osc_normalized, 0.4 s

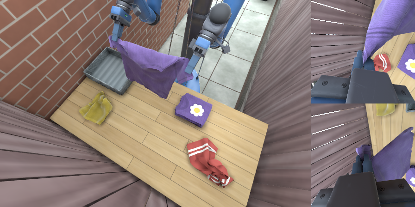R 571 -189 483, 78 6 -62, -62 3 -78, 6. L 572 191 483, 78 -7 -62, -62 -3 -78, 7. Base. Camera 958 272 977, -34 -23 -91, -50 86 -3

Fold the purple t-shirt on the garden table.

[0.000, 0.000, -0.147, 0.000, 0.000, 0.000, 0.84, 0.000, -0.001, -0.149, 0.000, 0.000, 0.000, 1.00, 0.000, 0.000, 0.000]
